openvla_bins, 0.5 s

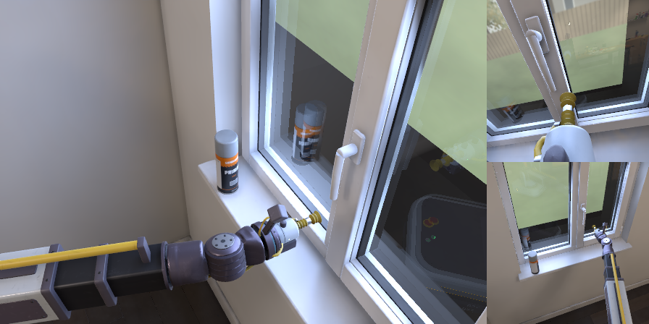R 140 103 872, 88 -32 34, 47 60 -65, 40. Camera 1010, 0 -73 -68

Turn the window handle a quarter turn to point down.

124 127 129 128 127 128 255
